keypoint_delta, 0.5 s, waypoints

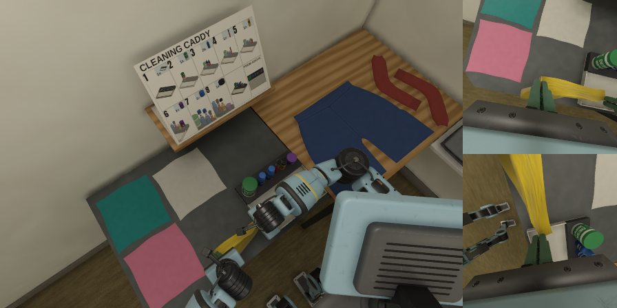R 105 1008 162, -3 100 5, -60 -6 80, 2. L -44 974 55, -27 90 35, 80 1 60, 3. Base. Camera 1210, 0 92 40, 100 0 0

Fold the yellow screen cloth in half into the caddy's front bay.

R489525507488500519494497512 L482527517498501498505501503 B500500500
